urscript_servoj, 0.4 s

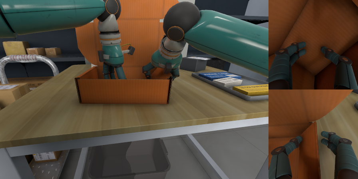R joints 69 43 -37 113 16 -91 155, 624 -152 48, 72 -7 -69, -12 -99 -2, 52, tips 0 -40 145, 12 29 146, -12 29 146. L joints 97 32 -55 80 63 -94 92, 587 11 22, 14 -5 -99, -87 -49 -10, 40, tips 0 29 145, 12 -28 146, -12 -28 146. Torso joints 338. Base. Head -6 22. Camera 180 -10 176, 92 -10 -37, -10 -99 0
servoj([1.2086, 0.7572, -0.6539, 1.9688, 0.2781, -1.5837, 2.7033]) # right
rq_move(150) # right
set_thumb([0.000, -0.040, 0.145]) # right
set_index([0.012, 0.029, 0.146]) # right
set_middle([-0.012, 0.029, 0.146]) # right
servoj([1.6990, 0.5570, -0.9632, 1.4025, 1.1062, -1.6325, 1.6119]) # left
rq_move(174) # left
set_thumb([0.000, 0.029, 0.145]) # left
set_index([0.012, -0.028, 0.146]) # left
set_middle([-0.012, -0.028, 0.146]) # left
set_torso([0.338])
set_base([0.000, 0.000, 0.0000])
set_head([-0.1036, 0.3829])

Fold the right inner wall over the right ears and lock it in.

servoj([1.1622, 0.7159, -0.5864, 1.9628, 0.2493, -1.5710, 2.6512]) # right
rq_move(166) # right
set_thumb([0.000, -0.038, 0.145]) # right
set_index([0.012, 0.021, 0.146]) # right
set_middle([-0.012, 0.023, 0.146]) # right
servoj([1.6839, 0.5545, -0.9877, 1.3980, 1.0694, -1.6131, 1.6184]) # left
rq_move(173) # left
set_thumb([0.000, 0.029, 0.147]) # left
set_index([0.012, -0.029, 0.146]) # left
set_middle([-0.012, -0.029, 0.146]) # left
set_torso([0.337])
set_base([0.000, 0.000, 0.0001])
